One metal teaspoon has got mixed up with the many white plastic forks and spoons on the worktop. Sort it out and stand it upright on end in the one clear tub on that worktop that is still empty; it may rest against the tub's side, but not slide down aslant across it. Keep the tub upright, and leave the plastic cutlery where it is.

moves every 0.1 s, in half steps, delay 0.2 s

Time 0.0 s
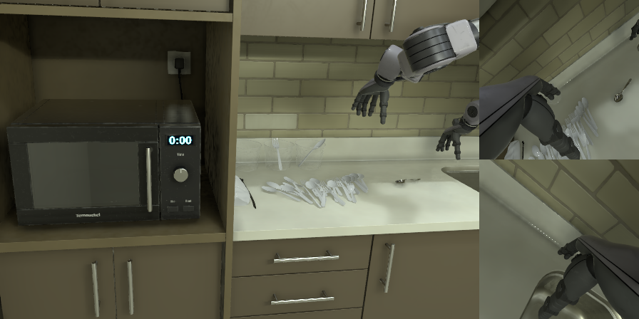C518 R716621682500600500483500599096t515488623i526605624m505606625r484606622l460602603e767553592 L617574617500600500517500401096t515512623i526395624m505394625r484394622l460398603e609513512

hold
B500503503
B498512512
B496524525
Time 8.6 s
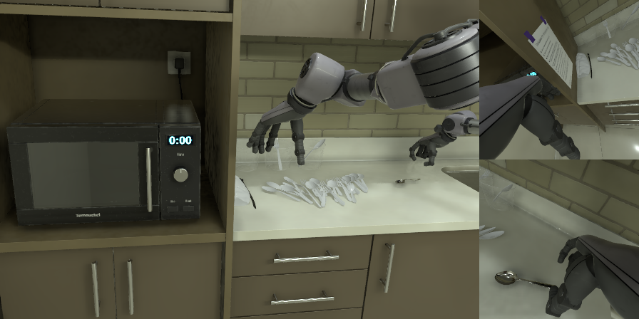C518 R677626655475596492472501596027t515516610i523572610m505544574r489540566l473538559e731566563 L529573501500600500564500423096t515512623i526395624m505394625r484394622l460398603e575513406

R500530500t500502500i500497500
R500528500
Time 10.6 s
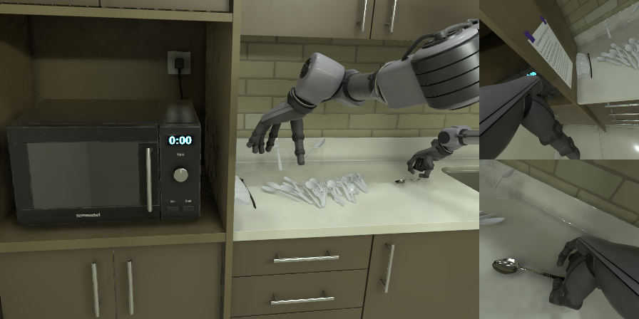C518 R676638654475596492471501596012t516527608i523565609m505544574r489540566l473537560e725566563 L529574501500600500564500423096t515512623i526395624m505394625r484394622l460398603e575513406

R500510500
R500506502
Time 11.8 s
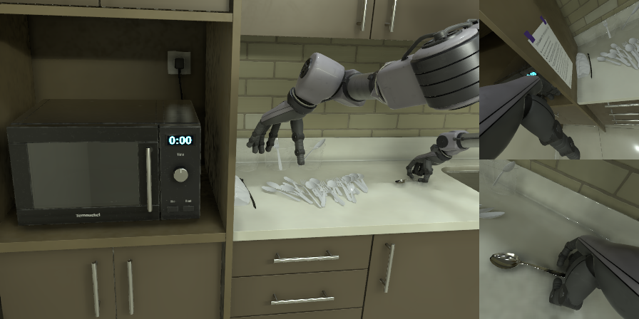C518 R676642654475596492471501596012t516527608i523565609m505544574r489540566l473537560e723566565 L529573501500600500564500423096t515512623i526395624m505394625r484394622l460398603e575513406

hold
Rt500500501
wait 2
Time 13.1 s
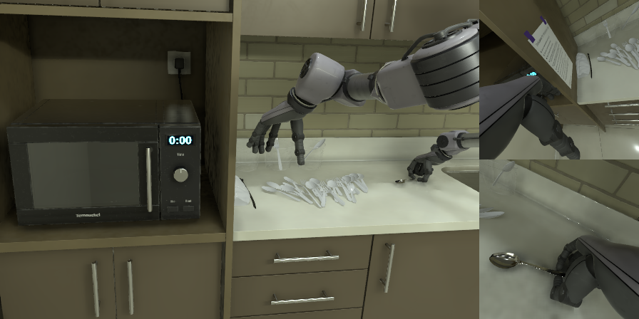C518 R676642654475596491471501596004t516532608i522557610m505544574r489540566l473537560e723566565 L529574501500600500564500423096t515512623i526395624m505394625r484394622l460398603e575513406

Rt500504501i500496500
Rt500501501i500499500
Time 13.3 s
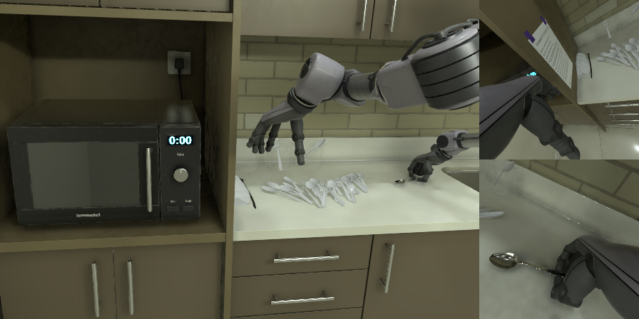C518 R676642654475596491471501596000t516534608i522554610m505544574r489540566l473537560e723566565 L529574501500600500564500423096t515512623i526395624m505394625r484394622l460398603e575513406

R500502498t500502499i500497498m500500499l500500499
Rt501503498i500496497m500500497r500501498l500500498
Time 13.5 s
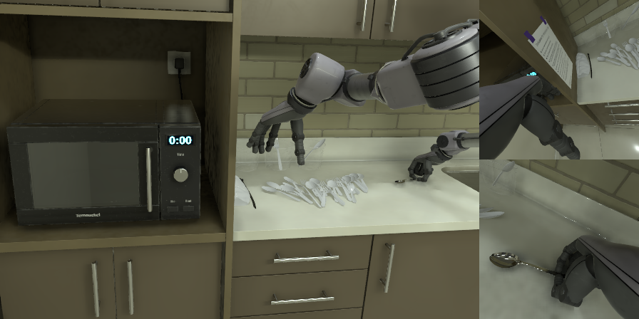C518 R676642655475596492471501596000t516535608i521552610m505544574r489540566l473537560e723566565 L529574501500600500564500423096t515512623i526395624m505394625r484394622l460398603e575513406

Rr500500497l500500497
Rt501504498i500495497m500500497r500500497
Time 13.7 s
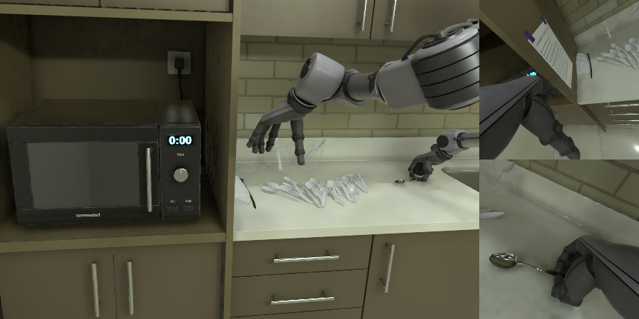C518 R676642655475596492471501596000t516535608i521552610m505544574r489540566l473537560e723566565 L529574501500600500564500423096t515512623i526395624m505394625r484394622l460398603e575513406

Rm500500497r500500497l500500498
Rm500500497l500501498
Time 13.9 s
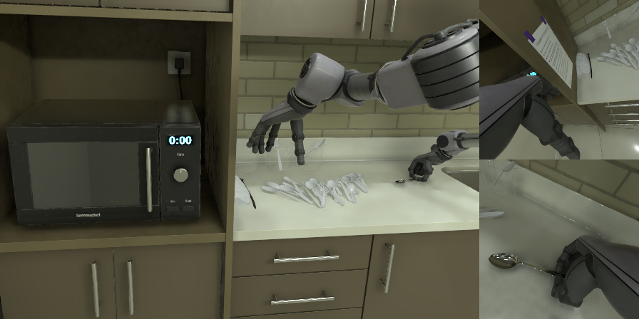C518 R676642654475596492471501596000t516535608i521552610m505544572r489540564l473537558e723566565 L529574501500600500564500423096t515512623i526395624m505394625r484394622l460398603e575513406

R500500500
R500494500r500501498
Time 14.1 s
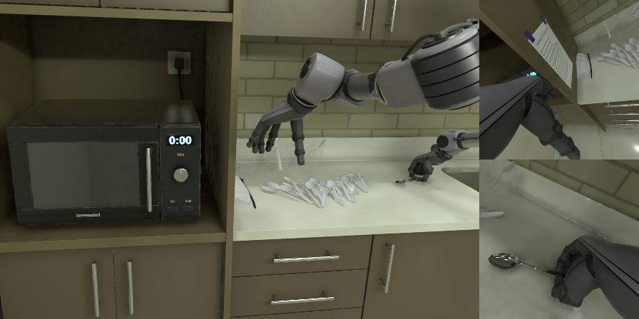C518 R676642654475596492471501596000t516535608i521552610m505544571r489540563l473537557e723566565 L529574501500600500564500423096t515512623i526395624m505394625r484394622l460398603e575513406

R500486500
R500474500
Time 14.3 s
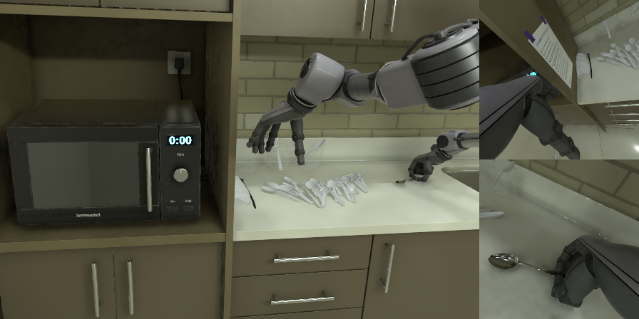C518 R676642654475596492471501596000t515535608i521552610m505544569r489540561l473538555e723566565 L529573501500600500564500423096t515512623i526395624m505394625r484394622l460398603e575513406

R500462500t501506498i500494497m500500498r500501499l500501498
R496448498506496496500t501504499i500496498m500500497r500501498
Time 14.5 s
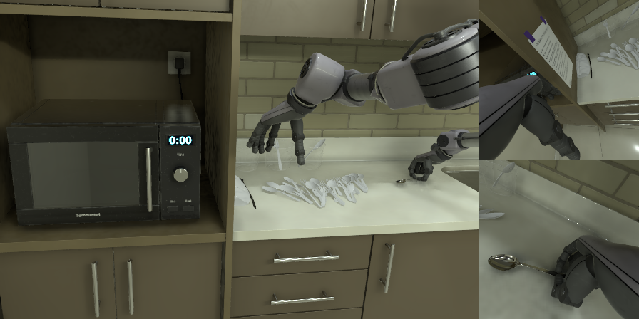C518 R676641654475596492471501596000t515535608i521552610m505544568r488541560l473538555e724566564 L529574501500600500564500423096t515512623i526395624m505394625r484394622l460398603e575513406

R492438495515490493500
R485434491523482488500
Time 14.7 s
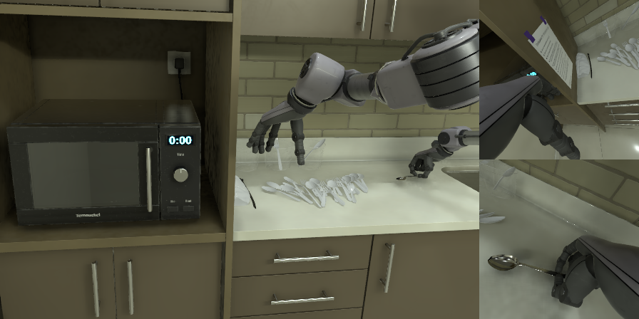C518 R676637654475596492471501596000t515535608i521552610m505544568r488541560l473539555e726566563 L529573501500600500564500423096t515512623i526395624m505394625r484394622l460398603e575513406

R481440489531476482500t501505498i499495497
R477442486536472478500
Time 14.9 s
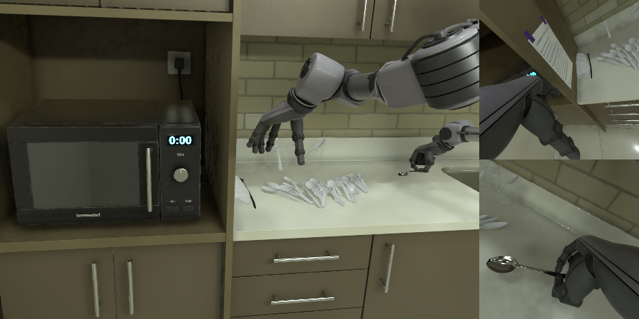C518 R675631654478597496468497595000t515535608i521552610m505544566r488542558l472539553e728567561 L529574501500600500564500423096t515512623i526395624m505394625r484394622l460398603e575513406

R477446484538470477500
R477444486538470477500m500500501r500500501
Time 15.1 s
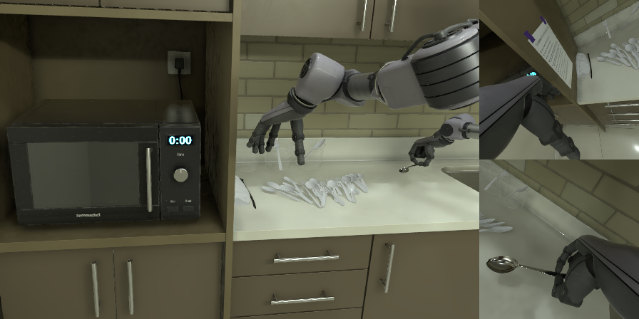C518 R674624653484599505460489591000t515535609i521552610m505544565r488542558l472539553e729568557 L529573501500600500564500423096t515512623i526395624m505394625r484394622l460398603e575513406

R477444486540470477500
R479446485538470477500l500500501
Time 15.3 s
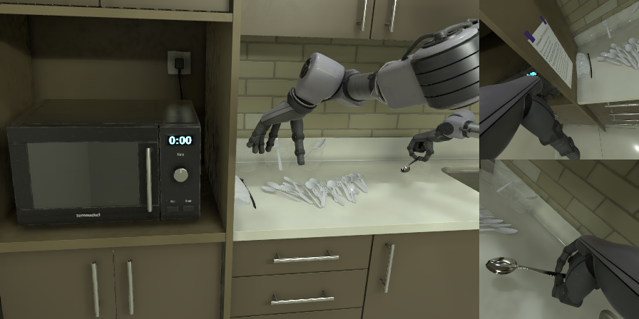C518 R672619652491598516449481584000t515535609i521552610m505544565r488542558l472539553e728569554 L529573501500600500564500423096t515512623i526395624m505394625r484394622l460398603e575513406

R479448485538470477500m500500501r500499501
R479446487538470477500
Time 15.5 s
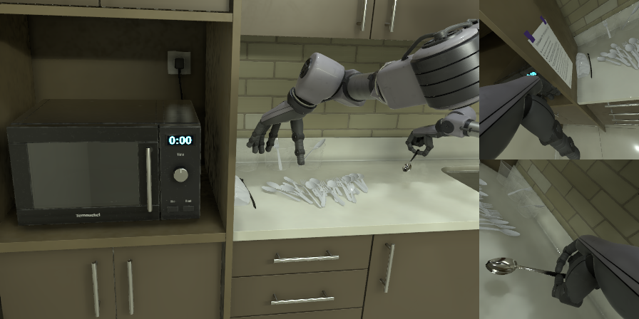C518 R670613651497595530439474575000t515535609i521552610m505544566r488542559l472539553e727570550 L528573501500600500564500423096t515512623i526395624m505394625r484394622l460398603e575513406

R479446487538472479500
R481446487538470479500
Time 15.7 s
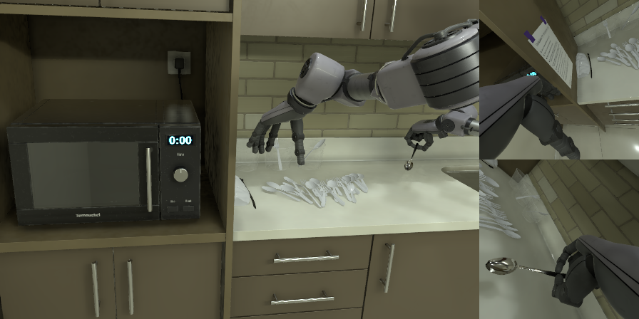C518 R668607650501591542429471564000t515535609i521552610m505544567r488542559l472539554e727571546 L529573501500600500564500423096t515512623i526395624m505394625r484394622l460398603e575513406

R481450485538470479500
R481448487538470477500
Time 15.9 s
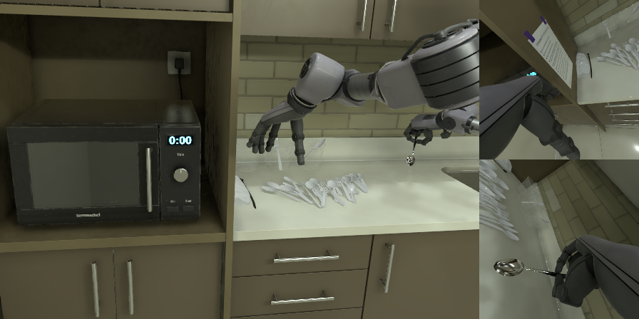C518 R666601649503584555420469552000t515535609i521551610m505544567r488541559l472539554e726571543 L529573501500600500564500423096t515512623i526395624m505394625r484394622l460398603e575513406

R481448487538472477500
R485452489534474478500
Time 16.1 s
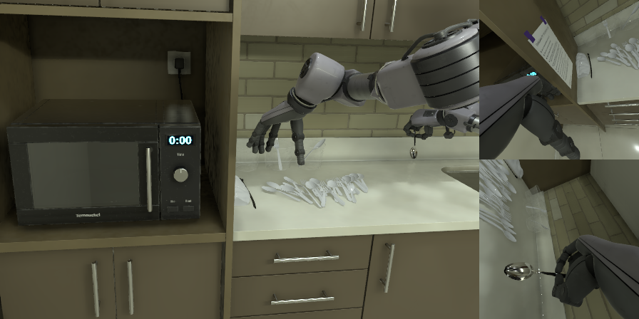C518 R664595648502575566413469539000t515535608i521550609m505544567r488541559l472539554e726572540 L529574501500600500564500423096t515512623i526395624m505394625r484394622l460398603e575513406

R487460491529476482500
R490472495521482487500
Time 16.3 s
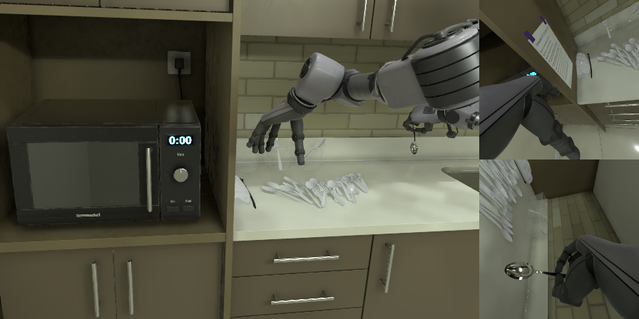C518 R662589647501566575407473526000t515535608i521550609m505544567r488541559l472539554e725572537 L529573501500600500564500423096t515512623i526395624m505394625r484394622l460398603e575513406

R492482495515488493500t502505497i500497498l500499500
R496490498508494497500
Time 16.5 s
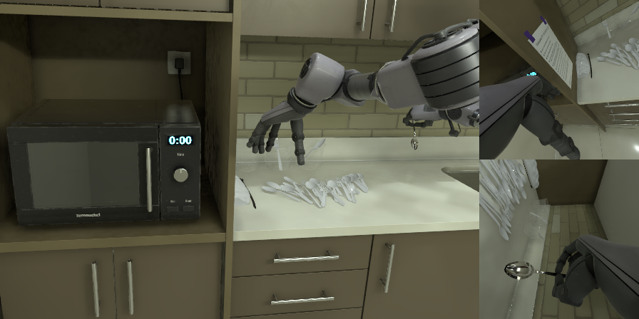C518 R660585646499557582404477515000t515535608i521550609m505544567r488541559l472539554e725572536 L529573501500600500564500423096t515512623i526395624m505394625r484394622l460398603e575513406

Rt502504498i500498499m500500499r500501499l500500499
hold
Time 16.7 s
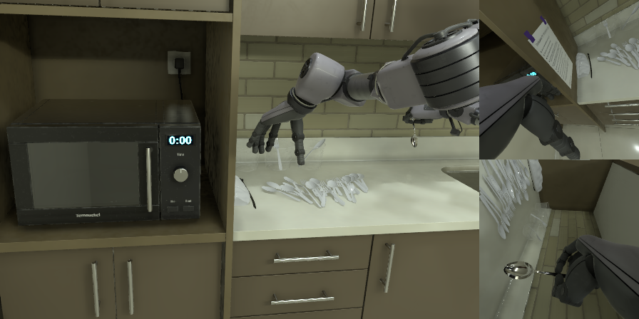C518 R659583646497553585403479510000t515535608i521550609m505544567r488541559l473539554e725572536 L529574501500600500564500423096t515512623i526395624m505394625r484394622l460398603e575513406

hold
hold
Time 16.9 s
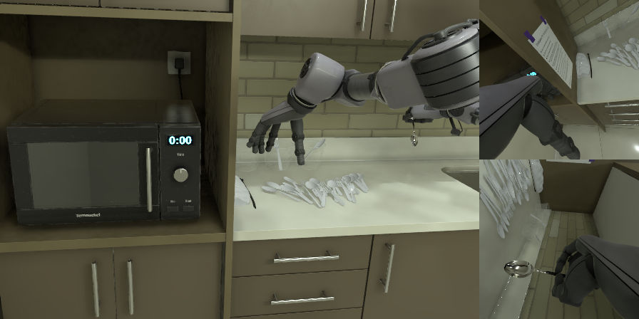C518 R659582646496551586402480508000t515536608i521551610m505544567r488541559l473539554e725572536 L529574501500600500564500423096t515512623i526395624m505394625r484394622l460398603e575513406

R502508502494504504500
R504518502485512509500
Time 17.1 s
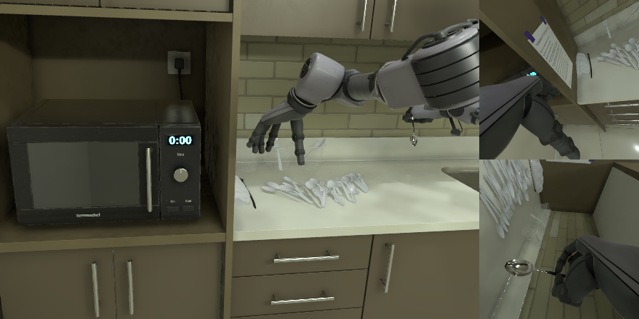C518 R659582646496551586402479508000t515536608i521551610m505544566r488542559l473539553e725572536 L529574501500600500564500423096t515512623i526395624m505394625r484394622l460398603e575513406

R506530504475520514500
R508540507469524520500
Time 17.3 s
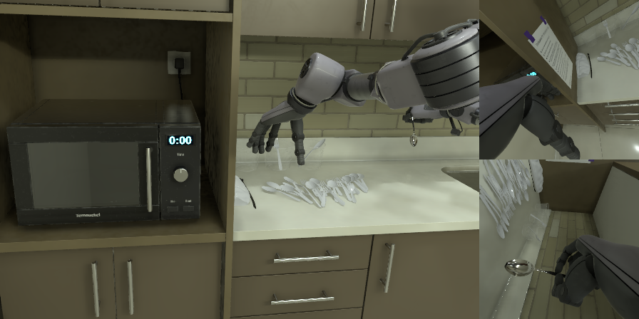C518 R659582646496552585403479509000t515536608i521551610m505544566r488542559l473539553e725572536 L529574501500600500564500423096t515512623i526395624m505394625r484394622l460398603e575513406

R511546509464528524500
R513548511462530523500
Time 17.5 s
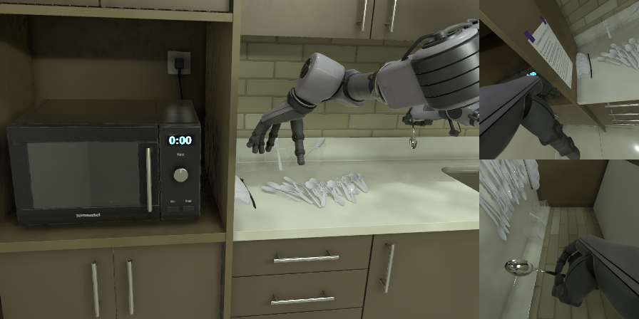C518 R660586646499559581405475517000t515536608i521551610m505544566r488542559l473539553e724572536 L529574501500600500564500423096t515512623i526395624m505394625r484394622l460398603e575513406

R511550511460532523500
R511550511460532523500
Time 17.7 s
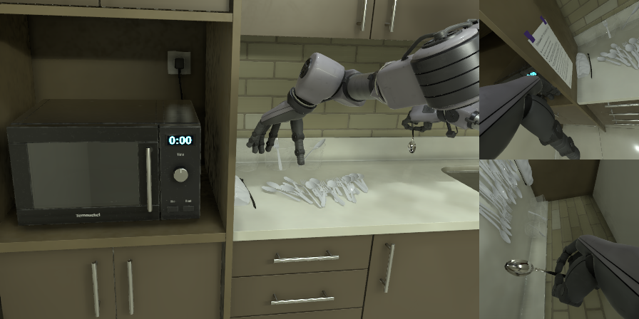C518 R661591647501569573409470529000t515536608i521551610m505544566r488542559l473539553e724572537 L529574501500600500564500423096t515512623i526395624m505394625r484394622l460398603e575513406

R513550509460532525500
R515550511462532525500i500497498m500500499
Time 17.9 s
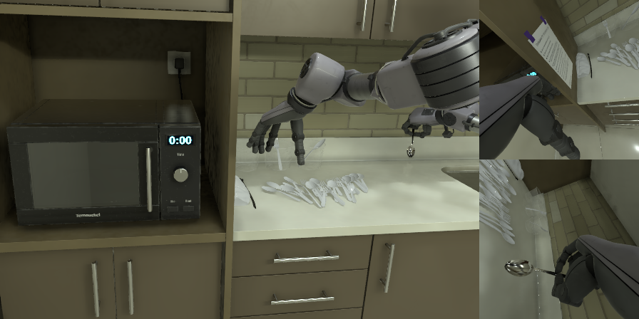C518 R662596647503578562416468544000t515536608i521551610m505544566r488542559l473539553e723572540 L529574501500600500564500423096t515512623i526395624m505394625r484394622l460398603e575513406

R515552511460532525500i500497499
R513552511460532525500
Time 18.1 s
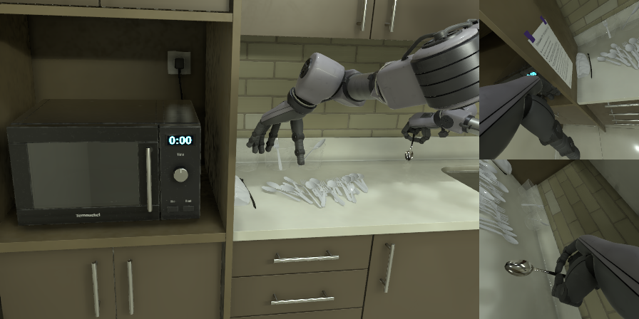C518 R664602648502587550424469557000t515536608i521551610m505544566r488542559l473539553e723572542 L528573501500600500564500423096t515512623i526395624m505394625r484394622l460398603e575513406

R515552511460532523500t502505498i500497498r500500499l500500499
R515554511460532523500t502504498
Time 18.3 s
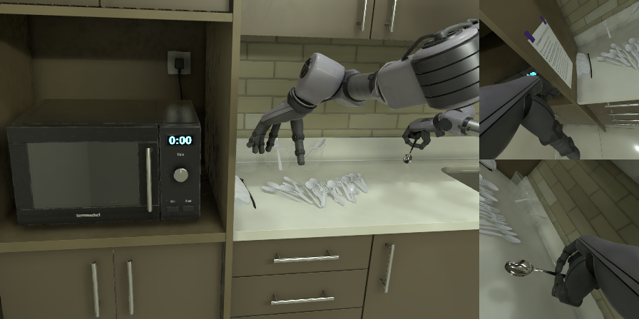C518 R665608649498593537435471570000t515536608i521551610m505544565r488542559l473539553e724571546 L529574501500600500564500423096t515512623i526395624m505394625r484394622l460398603e575513406

R515554511460532525500
R515554509462532525500
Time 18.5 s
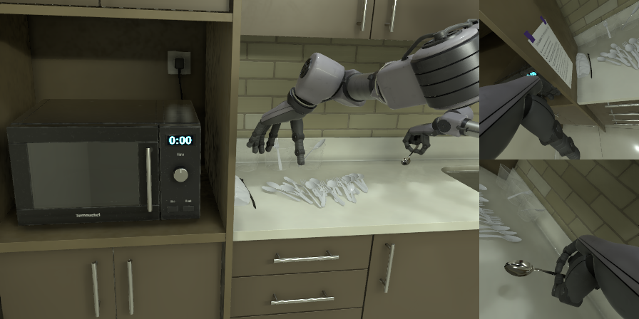C518 R666613649494597524445477581000t515536608i521551610m505544565r488542558l473539553e724571549 L529574501500600500564500423096t515512623i526395624m505394625r484394622l460398603e575513406

R517560509462530523500r500500501
R515562509466526522500m500500501l500500501
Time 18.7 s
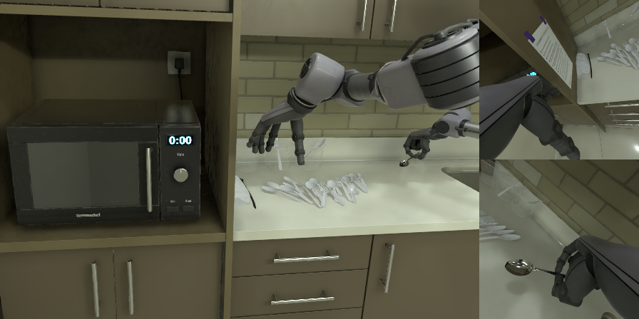C518 R668619650487599511457485589000t515536608i521551610m505544565r488542558l473539552e724570553 L529574501500600500564500423096t515512623i526395624m505394625r484394622l460398603e575513406

R512562507475520514500
R506556502487510507500m500500502r500499501
